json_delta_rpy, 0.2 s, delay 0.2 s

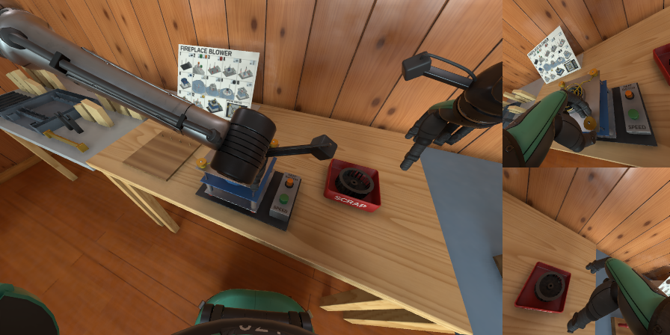R 438 -322 228, 0 0 -100, 82 -57 0, 96, tips 15 -12 123, 23 106 124, 6 106 126, -10 40 66, -22 39 60. L 384 20 167, 1 -2 -100, -99 -13 -1, 34, tips 15 -22 124, 24 -71 126, 6 -71 126, -10 -40 66, -22 -39 59. Base. Head 4 41. Camera 142 6 482, 66 5 -75, 7 -100 -1

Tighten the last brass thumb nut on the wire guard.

{"left": {"position": {"x": 0.1, "y": 0.2, "z": -0.7}, "rotation": {"roll": -0.1, "pitch": 0.3, "yaw": 23.8}}}
